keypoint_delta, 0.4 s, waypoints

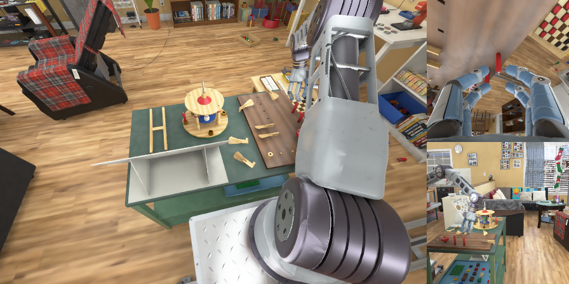R 432 576 680, 25 93 -27, 73 0 68, 28, tips 18 -22 147, 18 22 147, -18 22 147, -18 -22 147. Base. Camera 703, 0 82 57, 100 0 0

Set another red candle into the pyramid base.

R502504502496500499504500505t500500500i500500500m500500500r500501500 B500500500
